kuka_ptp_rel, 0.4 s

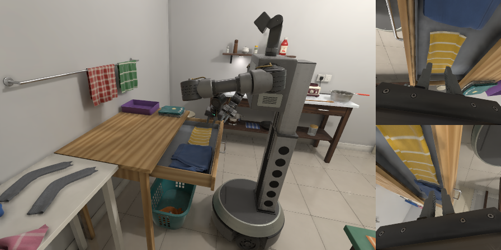R joints 7 69 -74 139 4 -32 -12, 267 -200 138, 41 60 -69, -86 0 -51, 14. L joints 81 11 -105 132 -68 -39 110, 355 10 200, 22 -38 -90, 97 -2 24, 28. Torso joints 765. Base. Camera 280 1171 714, 18 -89 -42, -98 -21 2

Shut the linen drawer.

R: PTP_REL {A1 -13.27, A2 -8.43, A3 -1.31, A4 -8.86, A5 16.46, A6 16.79, A7 -26.31}
L: PTP_REL {A1 -0.03, A2 0.05, A3 0.03, A4 -0.08, A5 0.06, A6 0.06, A7 -0.15}
